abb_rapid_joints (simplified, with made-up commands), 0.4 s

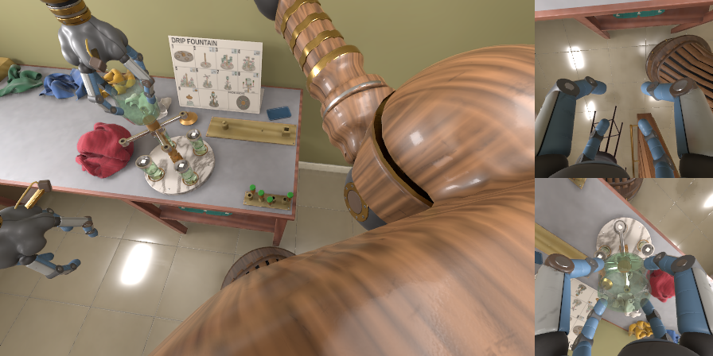R joints 19 99 -81 88 -81 99 -151, 690 27 1224, -1 0 -100, 75 66 0, 101, tips 0 -60 178, 61 0 179, 0 61 179, -61 -1 179. L joints 81 92 -95 137 -92 85 -34, 460 360 1049, 0 0 -100, 0 -100 0, 90, tips 0 55 179, 55 0 179, 0 -55 179, -55 0 179. Torso joints 383. Base. Camera 90 -33 1608, 39 -26 -88, -55 -83 0
T_ROB_R: MoveAbsJ [18.9,99.0,-81.0,87.8,-81.1,99.1,-150.9], v10, fine, tool0;
T_ROB_R: g_MoveTo 101.2;
T_ROB_R: Set_thumb [0.0,-60.2,178.3];
T_ROB_R: Set_index [60.7,-0.4,178.9];
T_ROB_R: Set_middle [0.1,60.6,178.6];
T_ROB_R: Set_ring [-60.7,-0.5,178.7];
T_ROB_L: MoveAbsJ [81.0,92.4,-95.4,137.0,-92.4,84.5,-33.9], v10, fine, tool0;
T_ROB_L: g_MoveTo 89.8;
T_ROB_L: Set_thumb [0.0,54.7,179.2];
T_ROB_L: Set_index [54.7,0.0,178.7];
T_ROB_L: Set_middle [0.0,-54.7,178.7];
T_ROB_L: Set_ring [-54.7,0.0,178.7];
Set_torso [383.1];
Set_base [0.0,0.0,0.0];

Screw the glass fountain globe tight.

T_ROB_R: MoveAbsJ [18.8,99.1,-81.0,87.6,-81.1,99.1,-150.8], v10, fine, tool0;
T_ROB_R: g_MoveTo 92.3;
T_ROB_R: Set_thumb [0.0,-56.2,178.3];
T_ROB_R: Set_index [55.7,-0.4,178.9];
T_ROB_R: Set_middle [0.1,55.6,178.6];
T_ROB_R: Set_ring [-55.7,0.5,178.7];
T_ROB_L: g_MoveTo 89.7;
T_ROB_L: Set_thumb [0.0,54.9,179.2];
T_ROB_L: Set_index [54.3,0.0,179.3];
T_ROB_L: Set_middle [0.0,-54.3,179.4];
T_ROB_L: Set_ring [-54.3,0.0,179.3];
Set_base [0.1,-0.1,0.0];
